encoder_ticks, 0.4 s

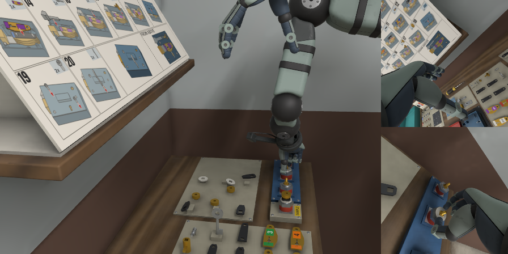R joints 109 15 18 106 61 -11 102, 379 -353 840, 3 -5 -100, -44 -90 3, 13, tips 15 21 91, 14 56 92, 5 38 54, -8 35 49. L joints 164 1 45 99 42 -30 7, 487 22 1233, 0 0 -100, -100 0 0, 81, tips 13 10 103, 18 -89 104, 3 -89 105, -11 -90 102. Torso joints 775. Base. Camera 537 585 1320, 10 -93 -34, -99 -9 -6
3285,2221,2256,3250,2738,1926,3214,13,15,21,91,14,56,92,5,38,54,-8,35,49,3917,2059,2563,3180,2522,1703,2122,81,13,10,103,18,-89,104,3,-89,105,-11,-90,102,775,0,0,2048

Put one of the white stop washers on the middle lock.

3284,2222,2256,3250,2738,1926,3213,19,14,15,91,13,62,92,5,37,54,-8,35,49,3916,2059,2563,3179,2522,1703,2122,81,13,10,103,18,-89,104,3,-89,105,-11,-90,102,775,0,0,2048
